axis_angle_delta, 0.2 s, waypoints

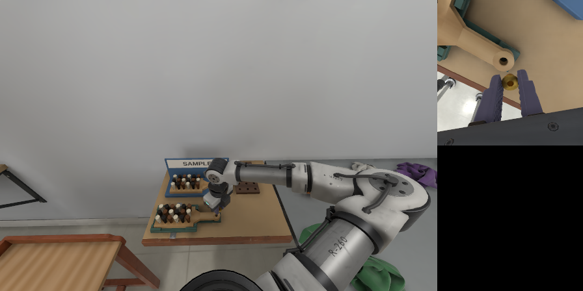R 577 16 82, 0 -2 -100, 75 -66 1, 20. Base. Camera 257 4 647, 80 3 -60, 4 -100 0

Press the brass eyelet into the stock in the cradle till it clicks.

position: 0.1 1.1 -0.8; rotation: 1.00 -0.04 0.06 0.2; gripper: 0.0
base: 0.0 0.0 0.0
